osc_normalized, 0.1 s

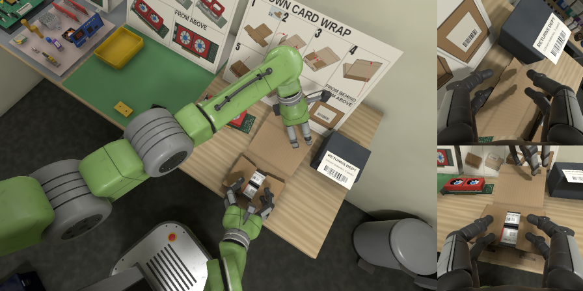R 471 16 56, 77 38 -51, 44 -90 0, 56, tips 18 -36 147, 18 36 146, -18 36 146, -18 -36 146. L 690 45 82, 16 -47 -87, -68 -69 25, 55, tips 18 35 146, 18 -36 146, -18 -36 146, -18 36 147. Base. Camera 318 0 717, 24 25 -94, 76 -65 2

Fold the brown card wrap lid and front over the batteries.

[0.000, 0.000, 0.000, 0.000, 0.000, 0.000, 0.11, 0.000, 0.000, 0.000, 0.000, 0.000, 0.000, 0.000, 0.000, 0.000, 0.000, 0.000, 0.000, -0.062, 0.001, 0.069, 0.000, -0.007, 0.001, 0.12, 0.000, 0.000, 0.000, 0.000, 0.000, 0.000, 0.000, -0.003, 0.006, 0.000, 0.000, 0.000, 0.000, 0.000, 0.000]
